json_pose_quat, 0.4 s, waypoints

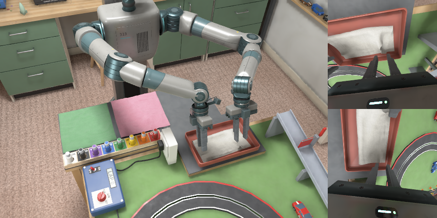R 757 124 77, 37 0 -93, 93 -1 37, 28. L 768 310 73, 37 -1 -93, 1 100 -1, 34. Camera 1376 -290 1130, -62 23 -75, 33 94 1
{"right": {"position": [0.757, 0.124, 0.077], "rotation": [0.135, 0.699, 0.689, 0.134], "gripper": 0.028}, "left": {"position": [0.768, 0.310, 0.073], "rotation": [0.188, 0.003, 0.982, -0.004], "gripper": 0.034}}

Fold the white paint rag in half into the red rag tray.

{"right": {"position": [0.757, 0.124, 0.099], "gripper": 0.031}, "left": {"position": [0.768, 0.311, 0.097]}}
